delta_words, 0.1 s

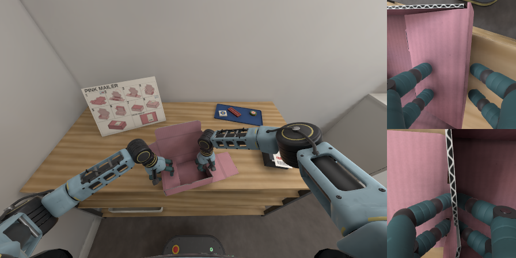R 62 672 335, 1 100 -6, -94 -1 -33, 0, tips 19 -3 128, 19 9 128, -19 6 127, -19 -7 127. L -137 618 275, 24 97 7, -93 25 -27, 44, tips 19 29 131, 19 -31 131, -19 -31 131, -19 30 131. Base. Head 0 48. Camera 1487, 0 74 67, 100 0 0

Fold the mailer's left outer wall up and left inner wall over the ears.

R right 2 down 7 near 1 tipnear 1t500519488i500470479m500470478r500531477 L right 1 down 19 near 4 tipnear 3 tipleft 8 close 8t500495500i500502500m500502500r500495500 B500500500
